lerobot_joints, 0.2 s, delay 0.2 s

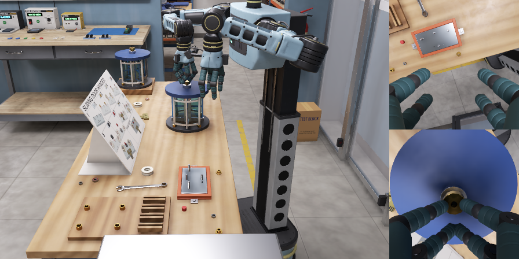R joints 86 27 -87 120 -92 93 147, 341 -31 216, -1 0 -100, -58 81 0, 12, tips 17 -14 129, 19 14 128, -19 6 130, -19 -4 131. L joints 110 92 -90 117 -81 107 -97, 362 408 322, 1 -1 -100, -55 -84 0, 56, tips 19 36 131, 19 -37 131, -19 -36 131, -19 36 131. Torso joints 809. Base. Camera 732 1530 755, -24 -87 -44, -96 27 -1
{"right_j1.pos": 85.8, "right_j2.pos": 27.2, "right_j3.pos": -86.5, "right_j4.pos": 119.6, "right_j5.pos": -92.1, "right_j6.pos": 93.3, "right_j7.pos": 146.9, "right_grip.pos": 11, "right_thumb_x.pos": 16.5, "right_thumb_y.pos": -14.3, "right_thumb_z.pos": 128.6, "right_index_x.pos": 18.6, "right_index_y.pos": 14.4, "right_index_z.pos": 128.4, "right_middle_x.pos": -18.6, "right_middle_y.pos": 5.8, "right_middle_z.pos": 130.2, "right_ring_x.pos": -18.6, "right_ring_y.pos": -3.5, "right_ring_z.pos": 130.7, "left_j1.pos": 109.6, "left_j2.pos": 91.9, "left_j3.pos": -89.6, "left_j4.pos": 116.6, "left_j5.pos": -81.2, "left_j6.pos": 107.2, "left_j7.pos": -96.9, "left_grip.pos": 51, "left_thumb_x.pos": 18.8, "left_thumb_y.pos": 36.0, "left_thumb_z.pos": 130.8, "left_index_x.pos": 18.6, "left_index_y.pos": -36.6, "left_index_z.pos": 130.7, "left_middle_x.pos": -18.6, "left_middle_y.pos": -36.1, "left_middle_z.pos": 130.8, "left_ring_x.pos": -18.6, "left_ring_y.pos": 35.9, "left_ring_z.pos": 131.2, "t1.pos": 809.1, "forward.pos": 0.0, "left.pos": 0.0, "turn_left.pos": 0.0}

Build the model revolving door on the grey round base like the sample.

{"right_j1.pos": 91.3, "right_j2.pos": 33.4, "right_j3.pos": -78.2, "right_j4.pos": 125.6, "right_j5.pos": -81.9, "right_j6.pos": 99.4, "right_j7.pos": 149.1, "right_grip.pos": 61, "right_thumb_x.pos": 18.3, "right_thumb_y.pos": -43.1, "right_thumb_z.pos": 131.4, "right_index_x.pos": 18.6, "right_index_y.pos": 42.7, "right_index_z.pos": 131.2, "right_middle_x.pos": -18.6, "right_middle_y.pos": 42.7, "right_middle_z.pos": 131.2, "right_ring_x.pos": -18.6, "right_ring_y.pos": -41.2, "right_ring_z.pos": 131.5, "left_j1.pos": 109.8, "left_j2.pos": 92.1, "left_j3.pos": -89.4, "left_j4.pos": 117.1, "left_j5.pos": -81.0, "left_j6.pos": 107.4, "left_j7.pos": -96.7, "left_grip.pos": 50, "left_thumb_x.pos": 18.6, "left_thumb_y.pos": 36.5, "left_thumb_z.pos": 130.9, "left_index_x.pos": 18.6, "left_index_y.pos": -36.8, "left_index_z.pos": 130.9, "left_middle_x.pos": -18.6, "left_middle_y.pos": -35.8, "left_middle_z.pos": 130.8, "left_ring_x.pos": -18.6, "left_ring_y.pos": 36.1, "left_ring_z.pos": 131.6, "t1.pos": 809.0, "forward.pos": 0.0, "left.pos": 0.1, "turn_left.pos": 0.0}
